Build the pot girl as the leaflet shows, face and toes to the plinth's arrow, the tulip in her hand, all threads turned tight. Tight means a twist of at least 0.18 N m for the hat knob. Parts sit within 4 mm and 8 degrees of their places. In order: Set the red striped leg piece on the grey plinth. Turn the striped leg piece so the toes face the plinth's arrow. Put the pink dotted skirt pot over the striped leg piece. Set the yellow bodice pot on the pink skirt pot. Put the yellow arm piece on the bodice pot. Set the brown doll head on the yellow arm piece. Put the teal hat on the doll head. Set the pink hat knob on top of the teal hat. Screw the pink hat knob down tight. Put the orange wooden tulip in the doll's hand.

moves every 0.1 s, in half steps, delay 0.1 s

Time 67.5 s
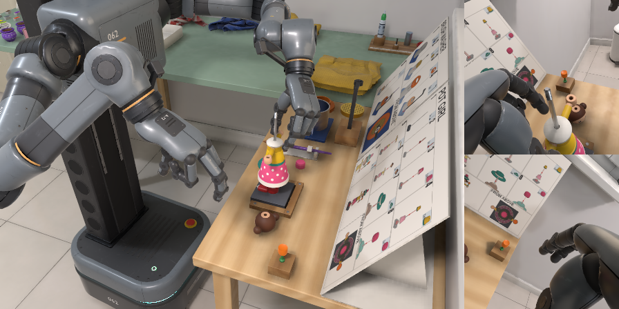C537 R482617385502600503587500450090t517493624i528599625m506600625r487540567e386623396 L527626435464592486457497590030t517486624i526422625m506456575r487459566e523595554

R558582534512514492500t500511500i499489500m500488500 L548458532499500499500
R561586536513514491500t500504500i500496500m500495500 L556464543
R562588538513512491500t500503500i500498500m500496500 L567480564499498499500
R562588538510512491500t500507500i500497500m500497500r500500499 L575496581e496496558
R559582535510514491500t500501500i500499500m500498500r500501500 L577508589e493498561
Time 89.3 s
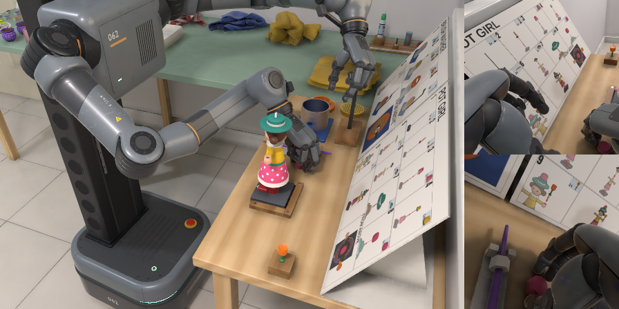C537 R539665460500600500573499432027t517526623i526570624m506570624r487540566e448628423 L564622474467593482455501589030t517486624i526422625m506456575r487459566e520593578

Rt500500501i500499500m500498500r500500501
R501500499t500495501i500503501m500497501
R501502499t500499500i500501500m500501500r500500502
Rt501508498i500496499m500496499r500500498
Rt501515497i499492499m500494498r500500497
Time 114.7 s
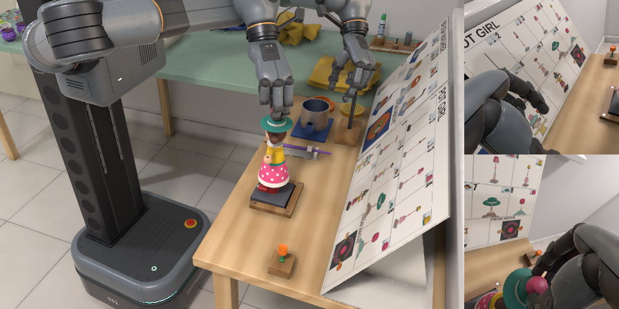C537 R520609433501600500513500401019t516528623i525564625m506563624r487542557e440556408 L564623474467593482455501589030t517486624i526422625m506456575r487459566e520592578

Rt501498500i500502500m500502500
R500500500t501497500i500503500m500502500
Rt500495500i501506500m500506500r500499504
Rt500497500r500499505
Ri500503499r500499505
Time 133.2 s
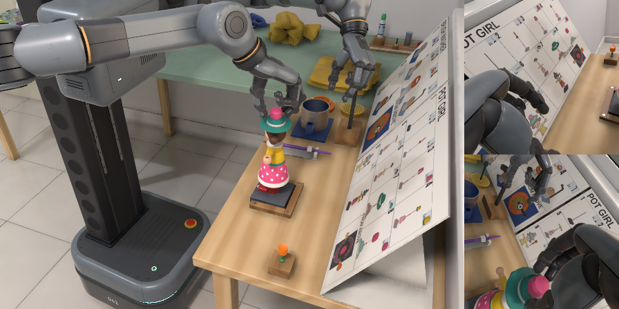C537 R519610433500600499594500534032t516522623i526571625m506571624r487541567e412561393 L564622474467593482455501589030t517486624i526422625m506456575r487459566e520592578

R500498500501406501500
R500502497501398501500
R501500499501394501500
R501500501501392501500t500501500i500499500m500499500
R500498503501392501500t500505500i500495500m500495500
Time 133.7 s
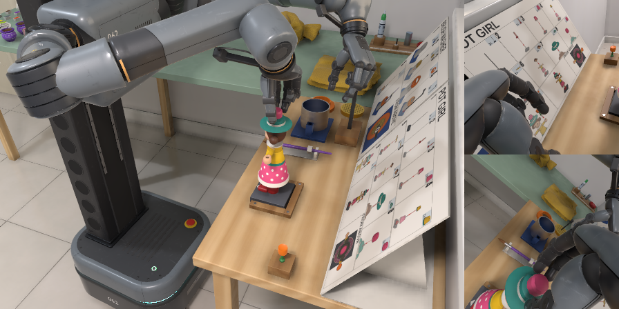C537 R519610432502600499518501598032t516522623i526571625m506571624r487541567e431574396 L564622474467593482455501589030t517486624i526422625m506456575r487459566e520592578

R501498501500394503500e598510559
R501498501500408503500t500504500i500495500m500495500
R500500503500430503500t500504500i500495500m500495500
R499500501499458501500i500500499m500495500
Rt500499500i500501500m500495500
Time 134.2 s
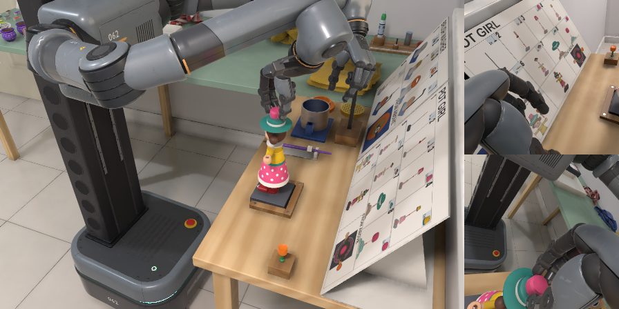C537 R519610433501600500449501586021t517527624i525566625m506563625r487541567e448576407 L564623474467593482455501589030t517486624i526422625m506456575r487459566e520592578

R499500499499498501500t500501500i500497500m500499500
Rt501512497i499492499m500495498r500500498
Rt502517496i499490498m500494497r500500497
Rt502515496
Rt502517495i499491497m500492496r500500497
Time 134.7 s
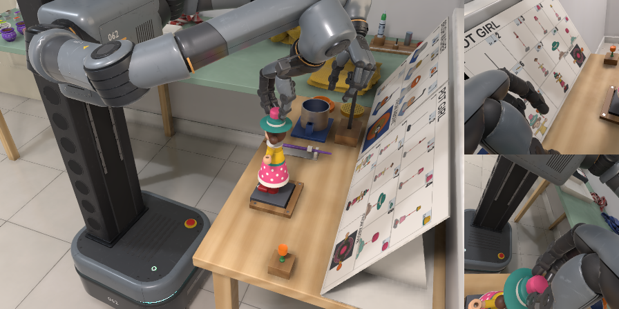C537 R519610432500600499447501585017t517529623i525564625m506562625r487541564e450576409 L564623474467593482455501589030t517486624i526422625m506456575r487459566e520592578

Rt502519494i499489497m500491496r500500497
R499498499
Rt502520493m500491496r500500497
Ri499489496
Rt503521493m500490496r500501497
R499498499500506500500i499488496
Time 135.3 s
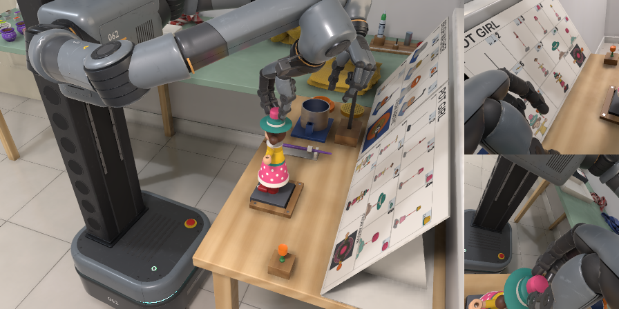C537 R519610432500600499447501585017t516530623i525564625m506562624r487541559e450576409 L564623474467593482455501589030t517486624i526422625m506456575r487459566e520592578

R499498499500526500500t503522492m500490495r500501498
R499498499499552499500m500489495r500501498e456494464
R497498500499580499500t503525491i499487496m500488495
R497498500500600500500t504526490i499486495m500488494e412492443
R497498500501608499500
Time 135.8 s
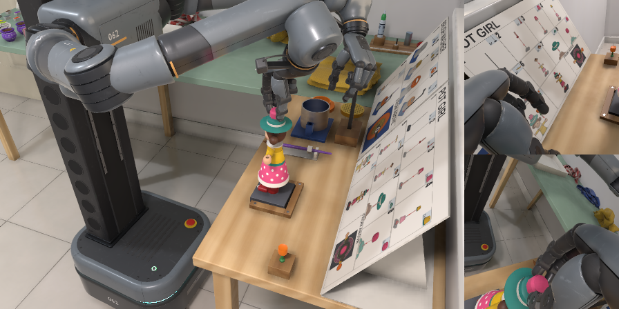C537 R519610432500600498481502598016t516530623i525564625m506562624r486542556e442576402 L564623474466593482455501589030t517486624i526422625m506456575r487459566e520592578

R497498500500610497500e401474458
R499498501500608497500
R499498501501606499500
R499498501501602499500
R500498503500596497500e457464501
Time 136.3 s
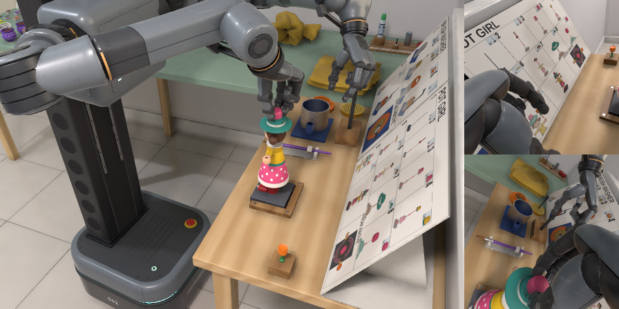C537 R519610432499600499573501568016t515530623i525564624m506562624r486542556e418569392 L564622474466593482455501589030t517486624i526422625m506456575r487459566e520592578

R500498503499594499500
R500498503499594499500
R501498501499598499500
R501498501499604499500
R501498501499608499500t509526490m500486494
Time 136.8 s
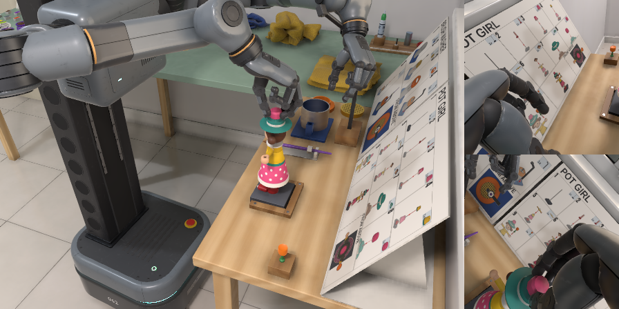C537 R519610433500600500597500475016t513530623i525563624m506563624r486542556e417563394 L564622474467593482455501589030t517486624i526422625m506456575r487459566e520592578

R501498501499608499500e578478534
R501498501497608500500
R503498500497608500500t510525491m500488495
R503498500497586500500t505512497i499494499m500494498e570486547
R501498501499550501500t501500500i500501500m500499500
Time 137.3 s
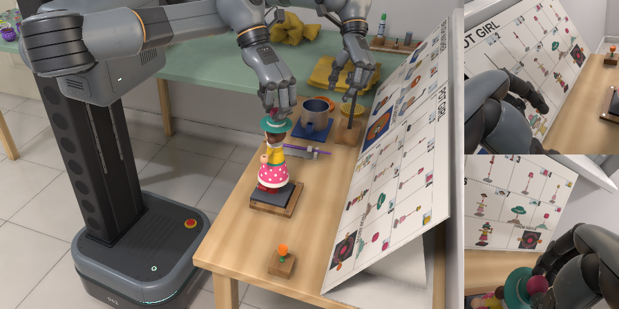C537 R520610433501600500533500405015t511531623i525563624m506562624r486542556e437559404 L564623474467593482455501589030t517486624i526422625m506456575r487459566e520592578

R499498501499526501500t501499500m500501500e519482523
R499500499500488500500t502499500i500502500m500501500e490502493
R500500500t502499500i500502500m500502499
Rt502498500i500503500m500503499
Rt503494500i501506500m500507500r500499504
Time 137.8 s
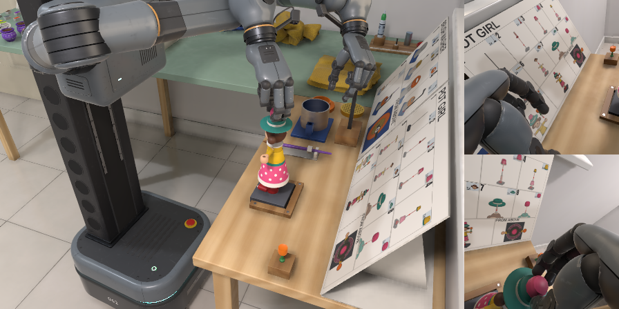C537 R519610433501600500526499403021t511527623i525566624m506563624r486542556e437558405 L564622474467593482455501589030t517486624i526422625m506456575r487459566e520592578

R501500501500500500500t505494500i500504500r500499505
Rt504496500r500500506
Rt502499500i500501500r500499506
Rt501501500m500501500r500499505
hold
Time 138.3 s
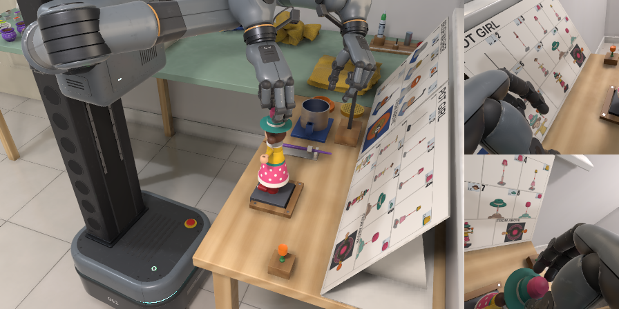C537 R520610433501600500526499403033t516521623i526571624m506570624r487541563e437558405 L564623474467593482455501589030t517486624i526422625m506456575r487459566e520592578

hold
R500500500500484500500r500500501
R500500500500466500500t500501500i500498500m500498500
R499498501500450500500t500504500i500496500m500496500
R499498501500436500500i500496500m500496500
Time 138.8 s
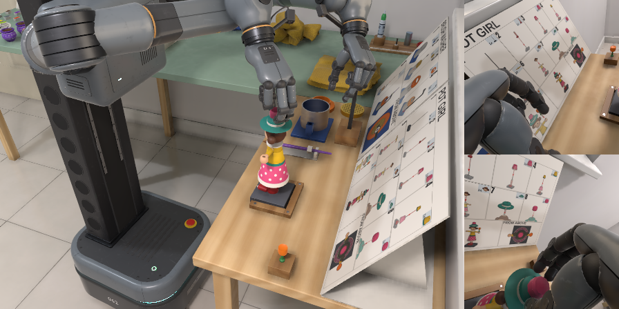C537 R520610433501600500538499408032t517522623i526571624m506571624r487541566e435559403 L564623474466593482455501589030t517486624i526422625m506456575r487459566e520592578

R499500501501430499500i500496500m500496500
R499500501501430499500t500502500i500496500m500496500e442508472
R500498500500444500500t500502500i500496500m500496500
R500498500499460499500t500503500i500496500m500495500
R499500501501478499500t500500501i500499500m500501500
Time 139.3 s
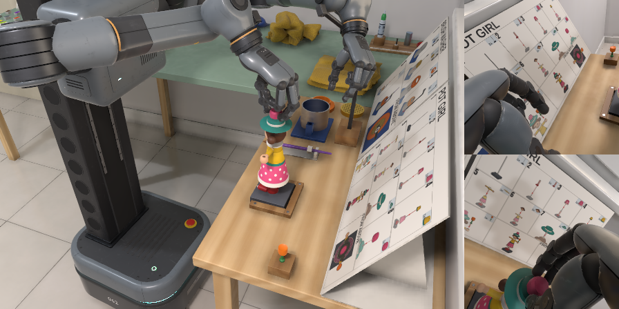C537 R519609433501600499585499448021t517527623i525564625m506564625r487541567e420562395 L564622474467593482455501589030t517486624i526422625m506456575r487459566e520592578

Rt501513497i499494498m500494497r500500499
Rt503527490i499486495m500487494r500500497
Rt504537483i498480492m500481491
Rt503532486i499482493m500484492r500500497
Rt504534484i498481492m500483491r500500497
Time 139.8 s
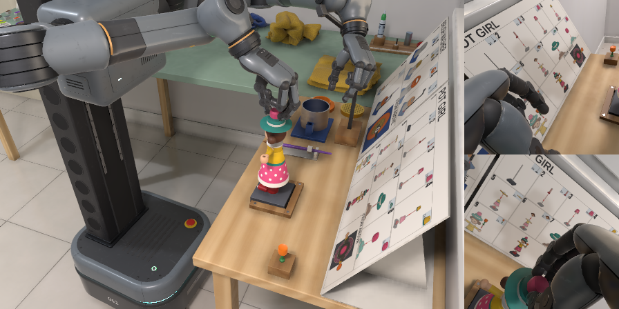C537 R519610433501600500589499454016t517530623i525563624m506563624r487541564e419562395 L564623474467593482455501589030t517486624i526422625m506456575r487459566e520592578

R501498501r500500497
Rm500483492r500500497
R500496503r500500497
hold
Rr500501498
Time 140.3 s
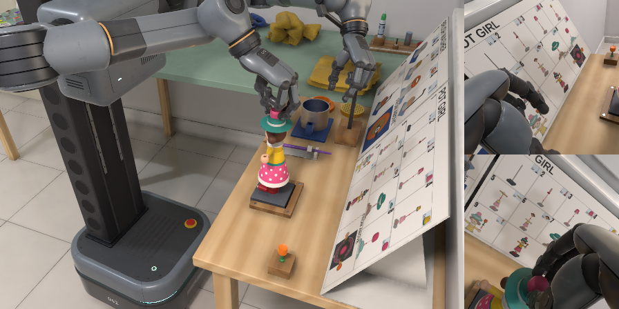C537 R519610433501600500588499453016t517530623i525563624m506563624r487541559e419562395 L564623474467593482455501589030t517486624i526422625m506456575r487459566e520592578

hold
R499496501500502500500
R500496500499506501500t504534484r500501499
R500496500499512501500
R499496501500520500500
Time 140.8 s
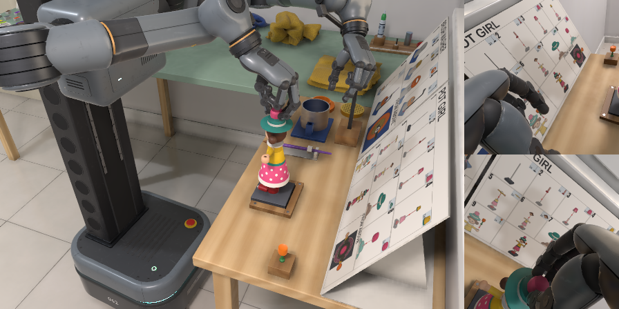C537 R520610433501600499587499451016t516530623i525563624m506563624r487542557e420562395 L564623474467593482455501589030t517486624i526422625m506456575r487459566e520592578

R499496501500524500500
R500496500500524500500
R500496500500524500500
R499496501501524501500
R499496501501524501500e518488513
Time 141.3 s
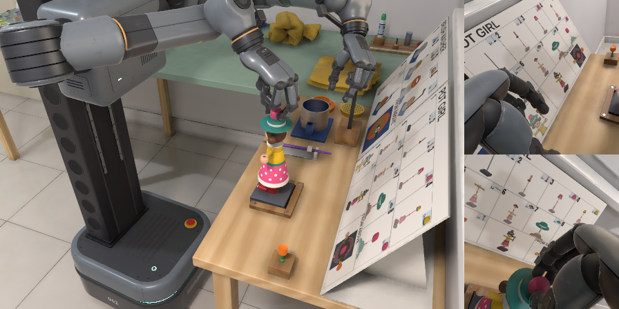C537 R520610433501600500572499431015t512531622i525562624m506564624r486542557e426561397 L564623474467593482455501589030t517486624i526422625m506456575r487459566e520592578

R499496501500524500500t510534484i499483493m500481491
R499496501499520501500
R499496501499514501500
R500496500500510500500t513534484i499484494
R499498501500496500500
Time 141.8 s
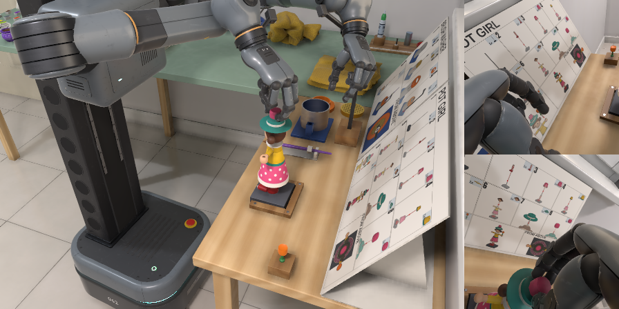C537 R520610433501600499562499421015t510531622i525561623m506564624r486542557e429560399 L564623474466593482455501589030t517486624i526422625m506456575r487459566e520592578

hold
R497498500t514535484
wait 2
Rt507519494i499492497m500490496
Rt499500500i500499500m500499500
Rt500499500i500501500m500501500
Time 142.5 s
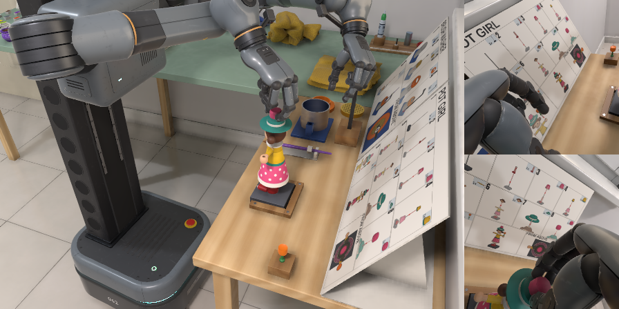C537 R520610433501600499564499423016t512530623i525561624m506564624r486542557e428560399 L564623474467593482455501589030t517486624i526422625m506456575r487459566e520592578

Rt501499500i500502500m500501500
Rt501499500i500502500m500502500
Rt501498500i500503500m500502500
Rt502494500i501508500m500506500r500499504
Rt503495501i501509501r500499505
Rt504497501i501506501m500503500r500499505
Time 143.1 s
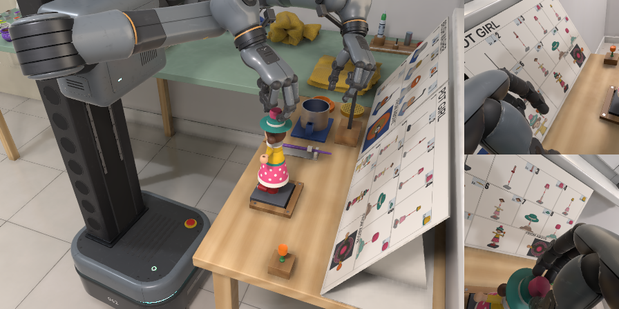C537 R520610433501600499564499423026t512525623i525566624m506568625r487542558e429560399 L564623474467593482455501589030t517486624i526422625m506456575r487459566e520592578

Ri500501500r500499505
Ri500499500r500499505
hold
hold
R500484500
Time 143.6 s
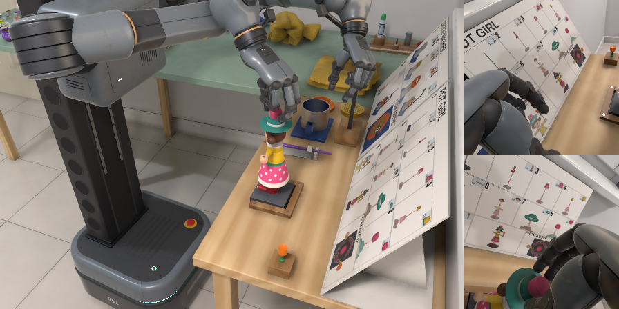C537 R520610433501600499563499423033t516522624i526571625m506571625r487540566e429560399 L564623474467593482455501589030t517486624i526422625m506456575r487459566e520592578

R500470500
R500464500
R499470501
R500482500
hold
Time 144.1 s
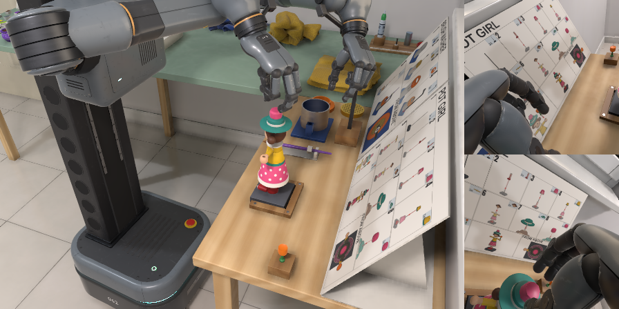C537 R519603434500600499564499423033t516522624i526571625m506571625r487540566e428558400 L564622474467593482455501589030t517486624i526422625m506456575r487459566e520592578

R500498500
hold
hold
Rt500497500i500505501m500496498
Rt500486501i501516502m500483487
Rt500474500i502527500m500475470
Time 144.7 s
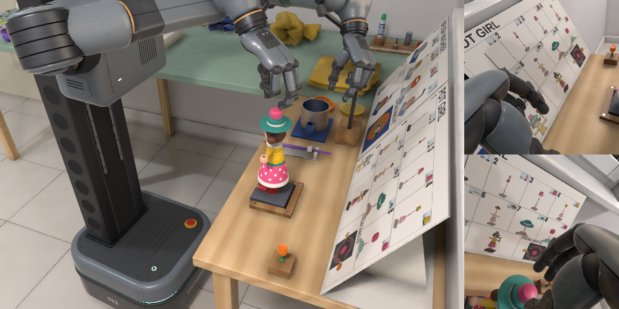C537 R520602434501600499564499423035t516520624i526574626m506568623r487540566e428558400 L564622474467593482455501589030t517486624i526422625m506456575r487459566e520592578

Rt501471498i503526498m500478461
Rt501478497i502518497m500491470
Ri501508498m500498481
hold
hold
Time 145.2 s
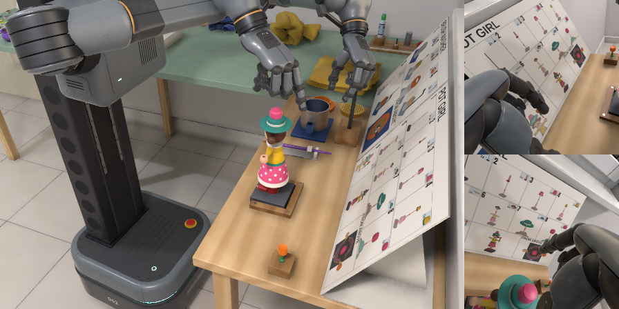C537 R520602434501600499564499423071t517487622i529606624m506544578r487540566e428558400 L564622474467593482455501589030t517486624i526422625m506456575r487459566e520592578

R489512488506496495500t500503501i500497501
R480526475513488485500t500508502i499492502m500500499
R471542459522480477500t500511502i499489501
R464556446531474472500t500510501i499488500
R462568438538472468500t500512500i499490500
